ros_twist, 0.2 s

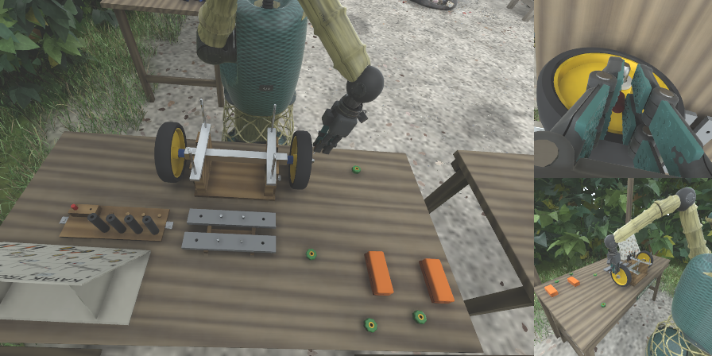R 621 139 187, -2 -20 -98, 100 -10 0, 11. Base. Camera 1142 -130 768, -57 11 -82, 9 99 8

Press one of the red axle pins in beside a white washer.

twist: {linear: {x: -0.002, y: -0.013, z: -0.044}, angular: {x: 0.00, y: 0.00, z: 0.00}}
gripper: {position: 0.000}
cmd_vel: {linear: {x: 0.000, y: 0.000}, angular: {z: 0.00}}
